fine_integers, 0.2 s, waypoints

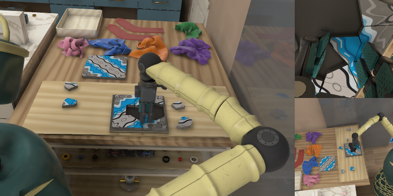R 640 31 871, -1 0 -100, -71 -71 0, 55. Base. Camera -63 -492 1615, 64 47 -60, 63 -77 6
64029,3089,87051,-29008,12046,135,5460,0,0,0

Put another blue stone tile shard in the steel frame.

64358,3364,88705,-29158,11664,135,5458,4,0,-3
